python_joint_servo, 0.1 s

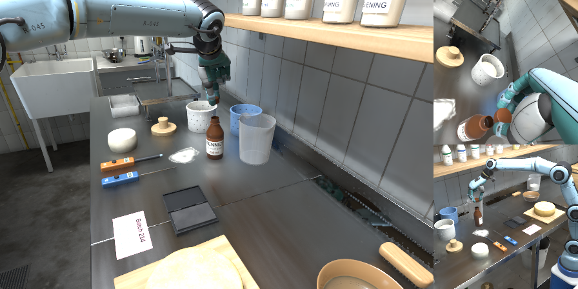R joints -23 5 14 76 25 52 -54, 850 338 218, 14 -3 -99, 42 91 3, 23, tips 18 33 148, 29 73 149, 6 75 149, -12 51 66, -26 49 60. Camera 553 -372 479, 35 80 -49, 92 -40 0
arm.servo_j([-0.404, 0.093, 0.243, 1.323, 0.431, 0.916, -0.941])
arm.gripper.move(0.023)
arm.move_thumb(0.018, 0.033, 0.148)
arm.move_index(0.029, 0.073, 0.149)
arm.move_middle(0.006, 0.075, 0.149)
arm.move_ring(-0.012, 0.051, 0.066)
arm.move_little(-0.026, 0.049, 0.060)

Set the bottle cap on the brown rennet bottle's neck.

arm.servo_j([-0.406, 0.089, 0.253, 1.336, 0.436, 0.897, -0.950])
arm.gripper.move(0.008)
arm.move_thumb(0.022, 0.073, 0.132)
arm.move_index(0.025, 0.051, 0.141)
arm.move_middle(0.006, 0.057, 0.141)
